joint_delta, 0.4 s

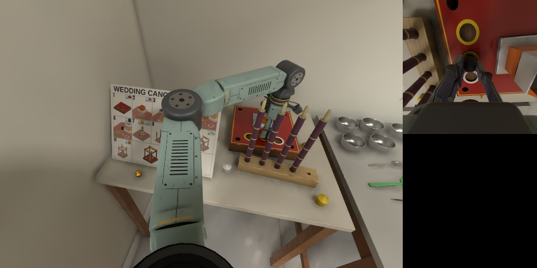R joints 4 98 90 76 83 93 40, 674 -408 853, 0 1 -100, 86 -50 0, 26. Torso joints 612. Base. Head -14 44. Camera 235 -20 1345, 69 -18 -70, -25 -97 0

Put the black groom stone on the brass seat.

R500493506503506492499493 B500500500
